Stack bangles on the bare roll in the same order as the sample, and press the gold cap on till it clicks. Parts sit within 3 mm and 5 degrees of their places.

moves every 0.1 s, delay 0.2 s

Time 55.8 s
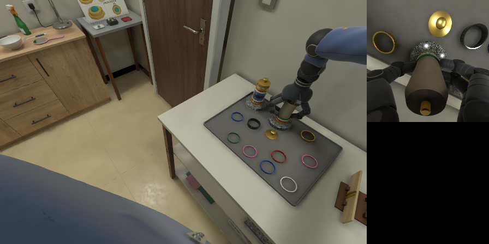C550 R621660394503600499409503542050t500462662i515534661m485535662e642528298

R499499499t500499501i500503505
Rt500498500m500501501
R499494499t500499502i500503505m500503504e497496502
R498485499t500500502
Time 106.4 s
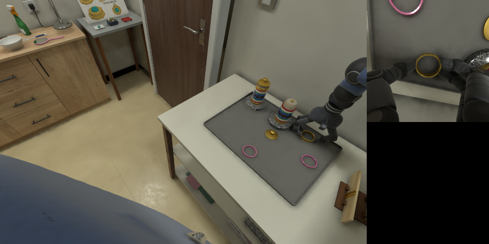C550 R646672372501600500423501564053t500461667i515537669m485537669e662534277

R498493499t500509497
R499487499t500509496i500494497m500494497
R499474499e500487497
R499461500i500493497m500493497e499477495
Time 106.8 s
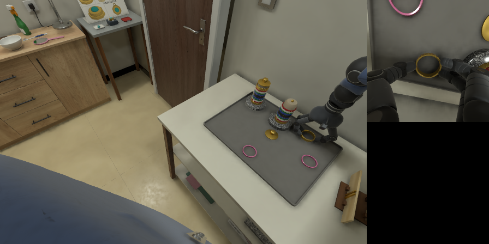C550 R645670372500600500423500564052t500462667i515537668m485537668e662534276

R498449501500500501500e498471494
R496444502
R491443507
R484447514
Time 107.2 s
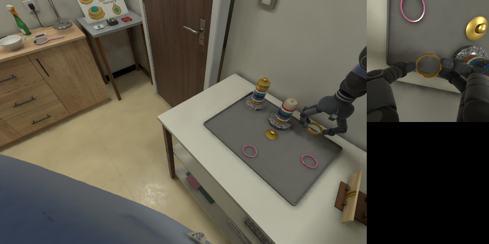C550 R645654372500600501423499564051t500462667i515537667m485536667e662525273

R473457524500500501500e481480519
R465469532
R460483536
R459493536
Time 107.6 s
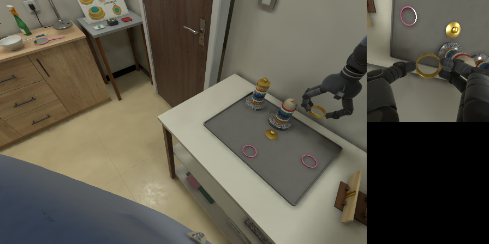C550 R638634379499600501423498564051t500462667i515537667m485536667e658513275

R466499530e475507532
R475500522e480505524
R487500511e490504512
Re496502505
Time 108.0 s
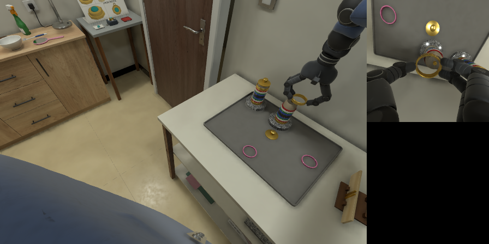C550 R623632392499600500423499564051t500462667i515537667m485536667e647513288

hold
hold
R497502500
R497506500
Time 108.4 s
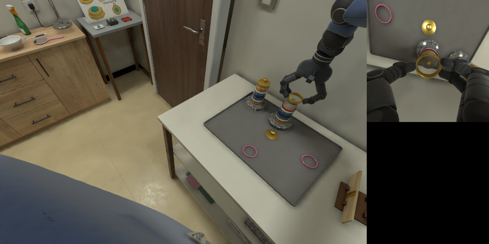C550 R621632394499600501423498564051t500462667i515537667m485536667e644513291

R497510500
R498513500
R499515499
R499516499t500507498i500495499m500496499
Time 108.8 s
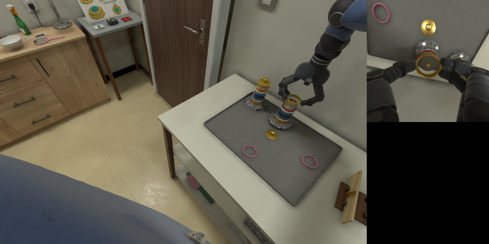C550 R621635394499600501423498564051t500462667i515537667m485536667e645514291

R499514500t500502500i500498500m500498500
R498510500t500500501i500501501m500501501
Rt500499503i500502504m500502504
Rt500498505i500503506m500503506
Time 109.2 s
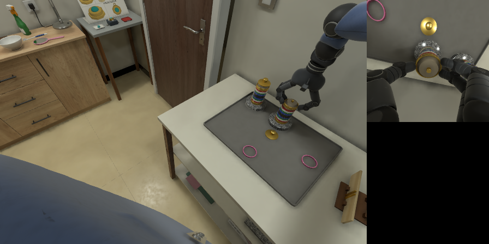C550 R621642394499600501423498564053t500461667i515537667m485537667e645519292

R499499499m500502505
Rt500497504
Rt500497502i500501501m500501501
Rt500498500i500502500m500502500
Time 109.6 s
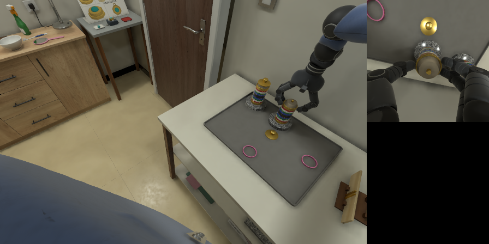C550 R621643394499600501423498564059t500459672i515541673m485541673e645520293

R498492500t500499499i500502500m500502500
R497481498i500502500m500502500
R491471492t500499499
R483468481e505480487
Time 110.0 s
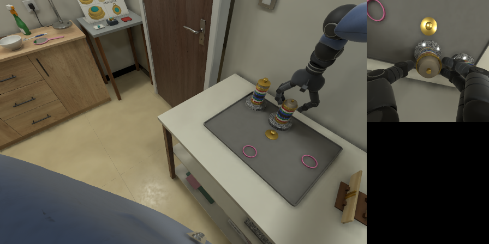C550 R621641394499600501423498564063t500456673i515542674m485542674e645519292

R476480472t500504493i500492487m500493487e508485485
R471502466t500511487i500489486m500489486e511499487
R472526468499500500500t500511488i500490490m500489490e511514493
R477543476t500507493i500497497m500497497
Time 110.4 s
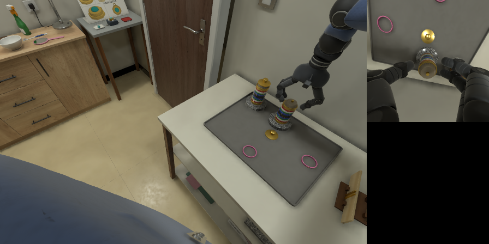C550 R614632386499600502423498564056t500458669i515537667m485537667e648512287

R484552484499500500500t500503497i500495499m500495499
R490555489t500502499
R494549493t500495505i500498499m500498499e501533509
R496538497500500500500t500498503i500496499m500496499e498525509
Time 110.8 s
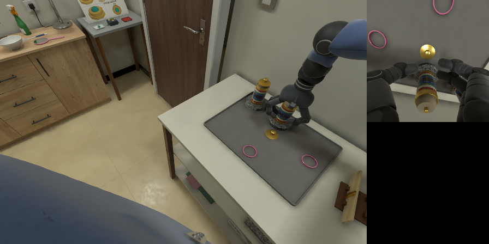C550 R606650376500600501423499564038t500468658i515530660m485530660e652520286

R497523499t500503499i500499500m500499500
R498510499
hold
hold
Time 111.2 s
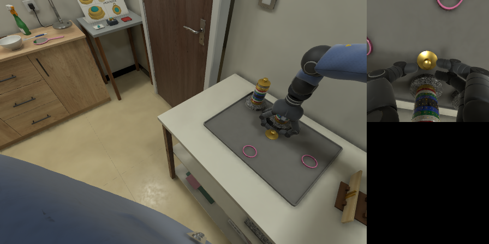C550 R605665375499600500423500564035t500468660i515527660m485527660e652530289

hold
hold
hold
R499498500
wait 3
R500503500
R501508500500500499500
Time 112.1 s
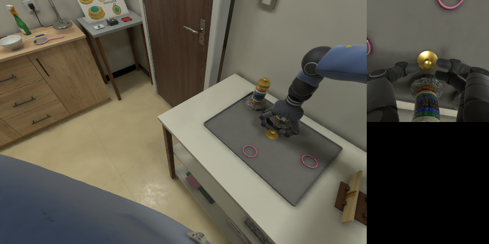C550 R605665375499600500423499564033t500470659i515527660m485527660e652531289

R500513500
R499515500t500502500i500499500m500499500
R499512499
R499508499t500502500
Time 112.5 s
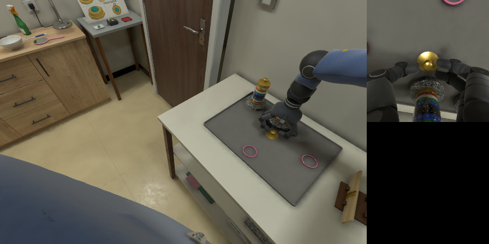C550 R606669375500600500423500564033t500471659i515527660m485527660e652533289

Rt500502499i500498500m500498500
Rt500499500i500500501m500500501
Rt500502500i500498500m500499500
R499499500t500502500i500497500m500497500
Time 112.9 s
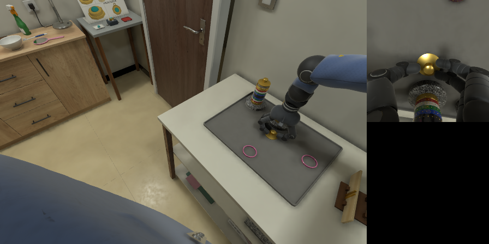C550 R606672375500600500423500564029t500473658i515525660m485525660e652536290

R499500500t500502499i500498499m500497499
Rt500506498i500495498m500495498
Rt500501500i500499500m500499500
Rt500502499i500497499m500498499
Rt500498501i500500501m500500501
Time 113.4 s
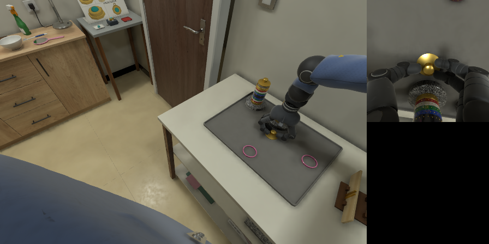C550 R606672375500600500423500564024t500476658i515523659m485522659e652536290

Rt500502500i500498500m500498500
Rt500504501i500496501m500496501
hold
Rt500504501i500496501m500496501
Rt500498500i500495500m500495500
Ri500495500m500495500
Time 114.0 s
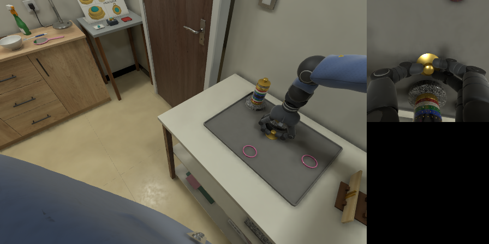C550 R606672375500600500423500564016t500479658i515519660m485518660e652536290

Rt500502499i500499499m500499499
Rt500508497i500498498m500498498
Rt500511495i500496497m500496497
R498499500t500510495i500494497m500494497
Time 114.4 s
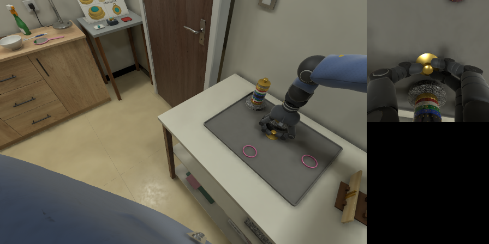C550 R606672375500600500423500564014t500478659i515515660m485514660e652536290

R498495500t500509496i500493497m500493497
R498490500
R499478500i500492497e499488499
R499467500e500480496
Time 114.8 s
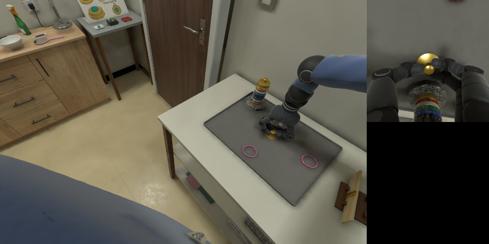C550 R606672375500600500423500564011t500482658i515516659m485515659e652536290

R499456500e501475493
R500450501500500501500e501472491
R502447505e499470492
R507448509500500501500e498473493
